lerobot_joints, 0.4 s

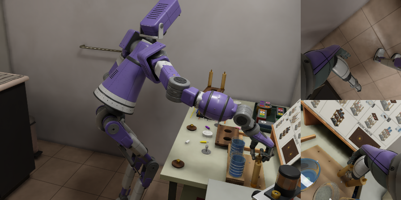R joints 146 107 -124 60 100 -45 -22, 296 -753 874, 0 0 -100, 88 -48 0, 22, tips 15 26 124, 24 63 125, 6 63 125, -10 40 66. L joints -4 24 13 63 44 -59 19, 17 365 485, -53 -61 -59, -30 -52 80, 96, tips 15 12 123, 21 -106 124, 4 -106 125, -13 -107 122. Torso joints 408. Base. Camera -553 -1482 1512, 38 85 -37, 92 -39 5
{"right_j1.pos": 146.0, "right_j2.pos": 107.4, "right_j3.pos": -124.1, "right_j4.pos": 60.3, "right_j5.pos": 99.8, "right_j6.pos": -44.7, "right_j7.pos": -21.9, "right_grip.pos": 23, "right_thumb_x.pos": 15.1, "right_thumb_y.pos": 26.1, "right_thumb_z.pos": 124.4, "right_index_x.pos": 23.9, "right_index_y.pos": 63.2, "right_index_z.pos": 125.4, "right_middle_x.pos": 6.3, "right_middle_y.pos": 63.1, "right_middle_z.pos": 125.2, "right_ring_x.pos": -10.1, "right_ring_y.pos": 40.5, "right_ring_z.pos": 65.6, "left_j1.pos": -4.3, "left_j2.pos": 23.7, "left_j3.pos": 13.1, "left_j4.pos": 62.8, "left_j5.pos": 43.5, "left_j6.pos": -58.7, "left_j7.pos": 19.4, "left_grip.pos": 100, "left_thumb_x.pos": 15.0, "left_thumb_y.pos": 12.0, "left_thumb_z.pos": 123.1, "left_index_x.pos": 21.1, "left_index_y.pos": -105.7, "left_index_z.pos": 124.2, "left_middle_x.pos": 4.0, "left_middle_y.pos": -106.2, "left_middle_z.pos": 125.3, "left_ring_x.pos": -12.5, "left_ring_y.pos": -106.9, "left_ring_z.pos": 121.5, "t1.pos": 407.8, "forward.pos": 0.0, "left.pos": 0.0, "turn_left.pos": 0.0}

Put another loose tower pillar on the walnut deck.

{"right_j1.pos": 145.9, "right_j2.pos": 107.4, "right_j3.pos": -124.1, "right_j4.pos": 60.3, "right_j5.pos": 99.8, "right_j6.pos": -44.8, "right_j7.pos": -21.9, "right_grip.pos": 5, "right_thumb_x.pos": 15.9, "right_thumb_y.pos": 36.0, "right_thumb_z.pos": 122.3, "right_index_x.pos": 23.2, "right_index_y.pos": 57.8, "right_index_z.pos": 124.3, "right_middle_x.pos": 6.3, "right_middle_y.pos": 58.0, "right_middle_z.pos": 123.6, "right_ring_x.pos": -10.1, "right_ring_y.pos": 40.5, "right_ring_z.pos": 64.1, "left_j1.pos": -4.3, "left_j2.pos": 23.7, "left_j3.pos": 13.1, "left_j4.pos": 62.7, "left_j5.pos": 43.5, "left_j6.pos": -58.7, "left_j7.pos": 19.3, "left_grip.pos": 100, "left_thumb_x.pos": 15.0, "left_thumb_y.pos": 12.0, "left_thumb_z.pos": 123.1, "left_index_x.pos": 21.1, "left_index_y.pos": -105.7, "left_index_z.pos": 124.2, "left_middle_x.pos": 4.0, "left_middle_y.pos": -106.2, "left_middle_z.pos": 125.3, "left_ring_x.pos": -12.5, "left_ring_y.pos": -106.9, "left_ring_z.pos": 121.5, "t1.pos": 407.8, "forward.pos": 0.0, "left.pos": 0.0, "turn_left.pos": 0.0}
